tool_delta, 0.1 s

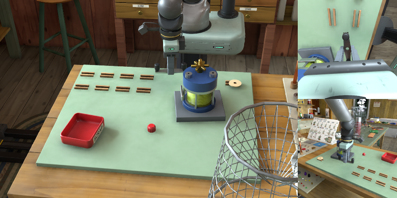R 48 780 1227, 0 100 0, 0 0 100, 22. Base. Camera 855, -2 59 80, 100 3 0

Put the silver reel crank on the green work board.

R502503529500500500494
